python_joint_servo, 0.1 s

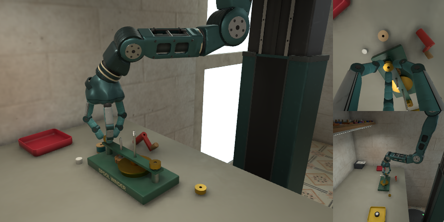R joints 12 2 88 -23 -56 -142, 434 -108 80, 0 0 -100, -74 67 0, 25, tips 0 -21 152, 18 10 152, -18 10 152. Torso joints 834. Base. Camera 628 484 340, -51 -80 -31, -84 54 0
arm.servo_j([0.202, 0.032, 1.529, -0.404, -0.975, -2.476])
arm.gripper.move(0.025)
arm.move_thumb(0.000, -0.021, 0.152)
arm.move_index(0.018, 0.010, 0.152)
arm.move_middle(-0.018, 0.010, 0.152)
torso.move(0.834)
base.move(0.000, 0.000, 0.000)

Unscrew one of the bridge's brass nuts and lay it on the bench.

arm.servo_j([0.130, 0.114, 1.425, -0.641, -1.256, -1.920])
arm.gripper.move(0.028)
arm.move_thumb(0.000, -0.023, 0.152)
arm.move_index(0.019, 0.011, 0.153)
arm.move_middle(-0.020, 0.011, 0.151)
